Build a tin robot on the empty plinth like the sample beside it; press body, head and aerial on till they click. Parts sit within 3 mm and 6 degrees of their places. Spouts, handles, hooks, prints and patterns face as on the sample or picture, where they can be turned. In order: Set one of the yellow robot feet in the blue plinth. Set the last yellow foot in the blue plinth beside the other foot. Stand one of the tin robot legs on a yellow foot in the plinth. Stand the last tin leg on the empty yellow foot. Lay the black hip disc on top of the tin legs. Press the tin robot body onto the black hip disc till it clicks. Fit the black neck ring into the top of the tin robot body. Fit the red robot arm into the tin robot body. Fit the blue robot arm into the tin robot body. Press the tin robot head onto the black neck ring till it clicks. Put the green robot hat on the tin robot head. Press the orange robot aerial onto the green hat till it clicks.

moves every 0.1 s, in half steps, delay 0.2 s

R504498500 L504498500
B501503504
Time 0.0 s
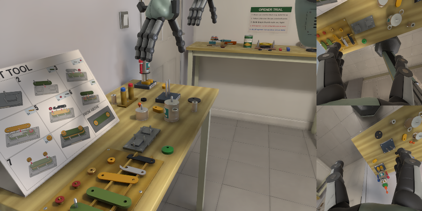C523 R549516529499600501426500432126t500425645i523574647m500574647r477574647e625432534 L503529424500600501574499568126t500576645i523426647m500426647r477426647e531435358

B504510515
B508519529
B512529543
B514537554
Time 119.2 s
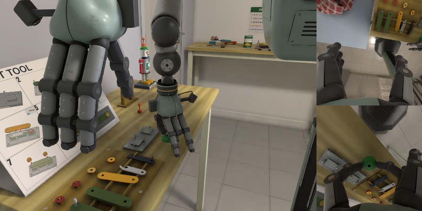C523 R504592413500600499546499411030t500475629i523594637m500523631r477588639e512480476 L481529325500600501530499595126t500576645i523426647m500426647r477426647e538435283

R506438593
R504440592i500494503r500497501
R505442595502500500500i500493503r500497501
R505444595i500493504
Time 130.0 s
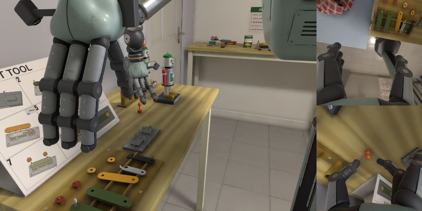C523 R477586480503600494546493412041t500468645i523602630m500527646r477601631e530474516 L481529326500600501530499595126t500576645i523426647m500426647r477426647e538435282

R502504502502500502500t500503500i500503497m500497500r500504497
R502516502510500505500t500505500m500496500
R502528500512500505500t500505500
R502534500t500505500m500496500
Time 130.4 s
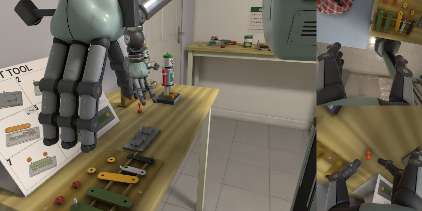C523 R477586480502600495546494411042t500469645i523600632m500529646r477600632e530474516 L481529326500600501530499595126t500576645i523426647m500426647r477426647e538435282

R502530502t500505500m500496500
R504524502t500505500m500496500
R504518502t500505500m500496500
R504512502t500505500m500496500
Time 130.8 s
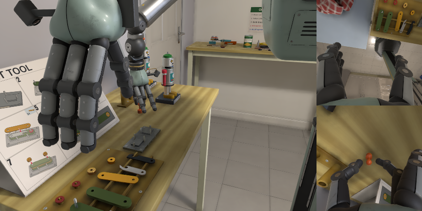C523 R477593480501600500546500411031t500475645i523599632m500524646r477603629e528478514 L481530325500600501530499595126t500576645i523426647m500426647r477426647e538435282

Rt500505500m500496500
R502500500t500505500m500496500
Rt500505500m500496500
Rt500505500m500496500
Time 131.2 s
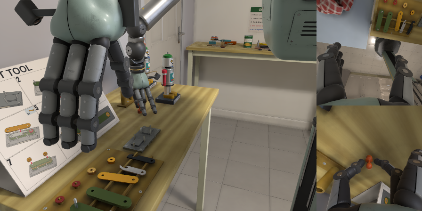C523 R477596481501600500546500411020t500481645i523599632m500519646r477603629e528480514 L481529326500600501530499595126t500576645i523426647m500426647r477426647e538435282

Rt500505500m500496500
Rt500505500m500496500
Rt500505500m500496500
Rt500505500m500496500
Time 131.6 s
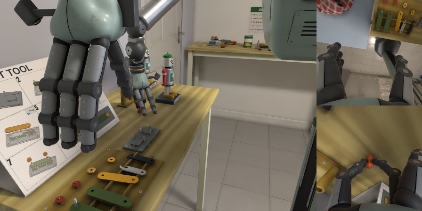C523 R477596481501600500546500411010t500486645i523599632m500514646r477603629e528480514 L481529326500600501530499595126t500576645i523426647m500426647r477426647e538435282

Rt500505500m500496500
Rt500505500m500499500
Rt500504498i500503497m500494497r500499501
R502496502t500507496i500500499m500486494r500495504
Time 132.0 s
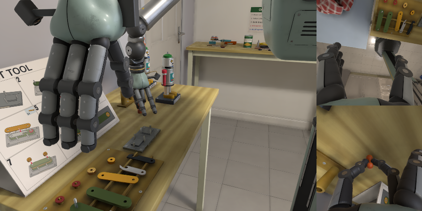C523 R477596481501600500546500411004t500490645i523599632m500512647r477603629e528480514 L481529326500600501530499595126t500576645i523426647m500426647r477426647e538435282

R502486502t500511494i500497503m500480491r500494505
R502474500i500495504m500482491r500494505
R506454504t500511495i500495504m500482492r500494505
R509430509i500495504r500494505
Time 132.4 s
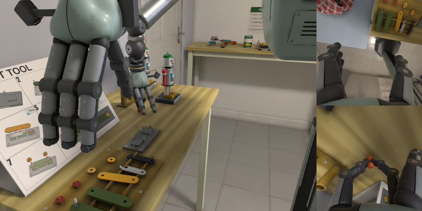C523 R477594481500600500546500411000t500492644i523596635m500510646r477598633e528479514 L481529326500600501530499595126t500576645i523426647m500426647r477426647e538435282

R515410517498500500500i500496503r500493505e526442524
R524402528496500498500i500497502r500494504e538436531
R533402538e548442537
R541408547496500498500r500496502e557448542
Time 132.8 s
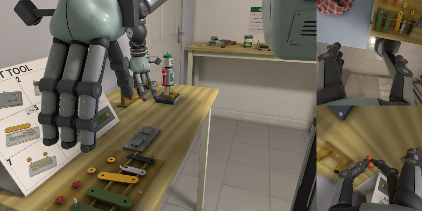C523 R479578483500600499546499411000t500492644i523591639m500509646r477591638e532470518 L481529326500600501530499595126t500576645i523426647m500426647r477426647e538435282

R546414553i500499501r500496502e563454542
R552420560496502498500i500498501r500495503e569458541
R556426564i500499501r500495503e573464539
R558432566498500498500e575476539
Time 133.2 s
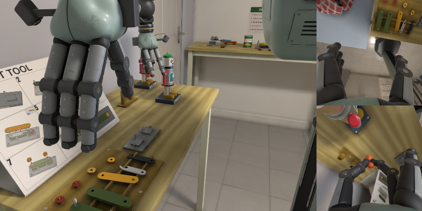C523 R488558493501600497546496411000t500492644i523589640m500509646r477586641e546458528 L481529326500600501530499595126t500576645i523426647m500426647r477426647e538435282

R556436566498500498500e572482533
R552442562496500498500
R547452551
R537464541500500498500
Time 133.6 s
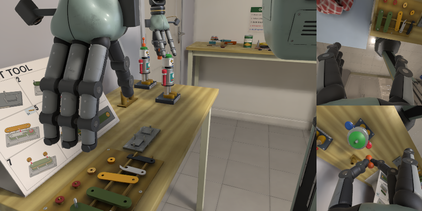C523 R500543508502600494546494411000t500492644i523586642m500509646r477582644e563452537 L481529326500600501530499595126t500576645i523426647m500426647r477426647e538435282

R528478530
R517494519
R509502509
hold
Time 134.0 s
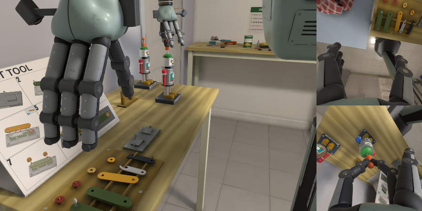C523 R508537516503600493546493411000t500492644i523587642m500509646r477582644e575451541 L481529326500600501530499595126t500576645i523426647m500426647r477426647e538435282

R504500500
hold
hold
hold
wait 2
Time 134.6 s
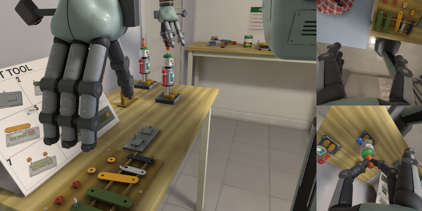C523 R508538517503600494546493411000t500492644i523587642m500509646r477582644e576451541 L481529326500600501530499595126t500576645i523426647m500426647r477426647e538435282

R502500500
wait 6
R500500500498500498500
R500502502496500498500
R498504502496500498500
R498504504494500496500
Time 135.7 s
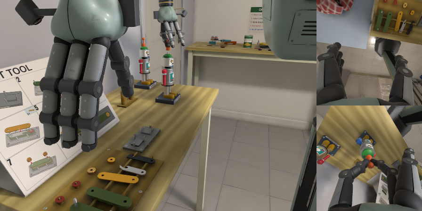C523 R508538517504600493545492411000t500492644i523587642m500509646r477582644e575451541 L481529326500600501530499595126t500576645i523426647m500426647r477426647e538435282

R498504502
R500506500
R502508500
R504510500
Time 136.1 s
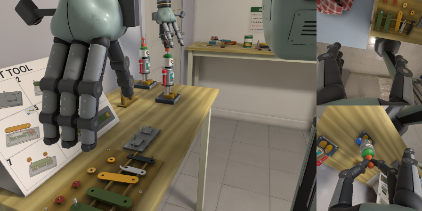C523 R507539517506599490545488412000t500492644i523587642m500509646r477582644e573452541 L481529326500600501530499595126t500576645i523426647m500426647r477426647e538435282

R504512500
R506516502
R508520503
R508524505
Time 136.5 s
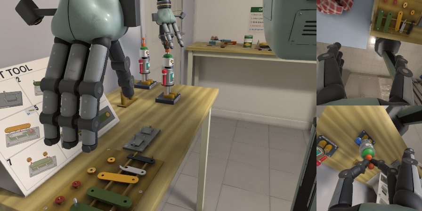C523 R507540517506599490545488412000t500492644i523587642m500509646r477582644e573453541 L481529325500600501530499595126t500576645i523426647m500426647r477426647e538435282

R506528504t500508496i500503498m500487495r500501499
R502516502
R504520502t500505498i500505497m500491497r500502498
R504526502t500504499i500506496m500493498r500505497
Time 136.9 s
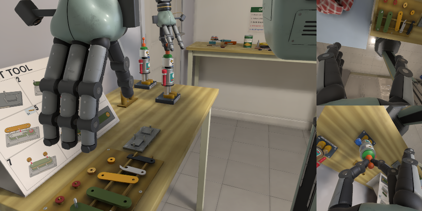C523 R507542517506599490545488412000t500492644i523587641m500510645r477582644e573454541 L481529326500600501530499595126t500576645i523426647m500426647r477426647e538435283

R504530502i500506495r500506496
R500502504500500500500i500505496r500507496
R504500504
Ri500504497m500490497r500504498
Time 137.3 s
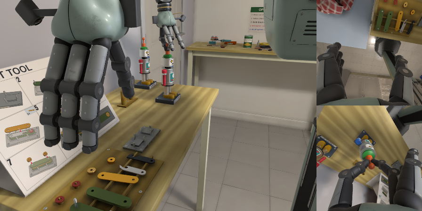C523 R507542517506599490545488412001t500492644i523592638m500511645r477586641e573454541 L481529325500600501530499595126t500576645i523426647m500426647r477426647e538435283

Rm500492497
hold
Rt500504498i500504497m500491497
Rt500505498i500503498m500490497r500499500
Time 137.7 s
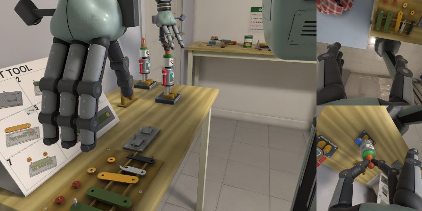C523 R507542517506599490545488412001t500492644i523593637m500511646r477591638e573454541 L481529326500600501530499595126t500576645i523426647m500426647r477426647e538435283

Rt500506497i500501499m500489496r500498501
R506502500500500498500m500488495r500497502
R506498500
Rt500507497i500496502m500486495r500496502
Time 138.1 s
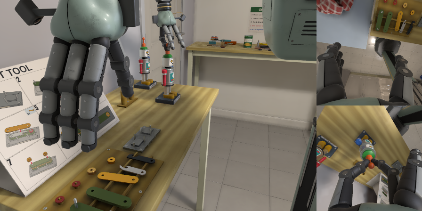C523 R507542517506599490545488412001t500492644i523595636m500511646r477590638e573454541 L481529326500600501530499595126t500576645i523426647m500426647r477426647e538435282

Rt500508496i500495503m500485494r500496502
Rt500509496i500494504m500484493r500496502
Rt500510495i500493504m500483492r500496502
Rt500509496m500485493
R502498500t500504498i500499500m500494497r500499500
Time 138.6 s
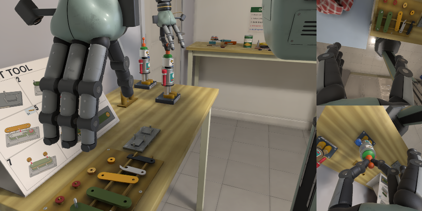C523 R508542517507599490545488412000t500492644i523590639m500510646r477585641e573454541 L481529326500600501530499595126t500576645i523426647m500426647r477426647e538435282

Rt500499500i500505497m500501500r500502499
Ri500505497
Rt500499500
Rt500499500m500501500
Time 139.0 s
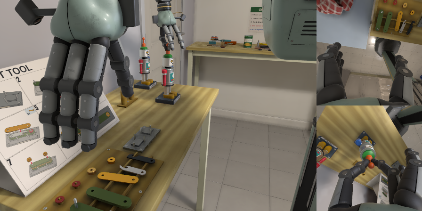C523 R508542517507599490545488412002t500492644i523587640m500511646r477583642e573454541 L481529326500600501530499595126t500576645i523426647m500426647r477426647e538435282

Rt500497500m500502500
Rt500492500i500503498m500506500r500504498
R502498500t500487500i500508495m500509500r500510494
R502490500t500486500i500509494m500511500r500512492
R502480500t500489500i500508494m500509500r500512491
R502460500i500505496m500505500r500509493e503472490
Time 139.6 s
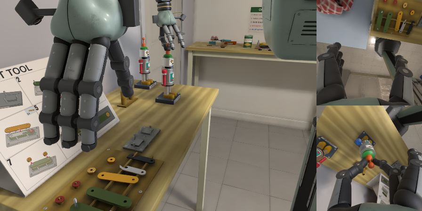C523 R508542517507599490545488412014t500485645i523593637m500517646r477589639e573454541 L481529326500600501530499595126t500576645i523426647m500426647r477426647e538435282

R502442498i500503497e505454482
R502432498e506446476
R502434498r500501499e504452476
R502442500e501462480
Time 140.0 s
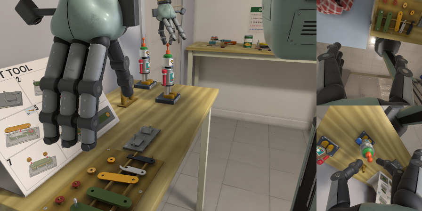C523 R508534517506599490545488412032t500475645i523601631m500525646r477602630e574448539 L481529326500600501530499595126t500576645i523426647m500426647r477426647e538435282

R502456502i500501499e501470484
R502470500e499472484
R502482500e499478486
R502490500
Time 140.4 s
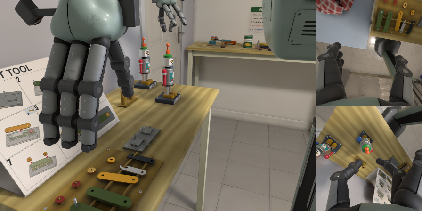C523 R508521517506599490545488412033t500474645i523602629m500525646r477602629e576439535 L481529326500600501530499595126t500576645i523426647m500426647r477426647e538435282

hold
R502498500
hold
hold
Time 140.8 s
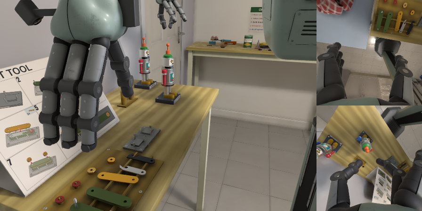C523 R508519517507599490545488412033t500474645i523603629m500525646r477602629e576436534 L481529326500600501530499595126t500576645i523426647m500426647r477426647e538435282

hold
hold
hold
hold
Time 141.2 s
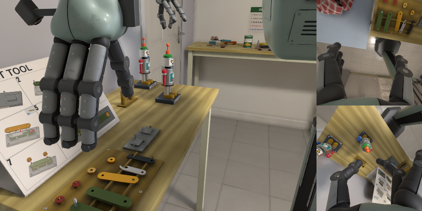C523 R508519517507599490545488412033t500474645i523603629m500525646r477602629e576436534 L481529326500600501530499595126t500576645i523426647m500426647r477426647e538435282

hold
hold
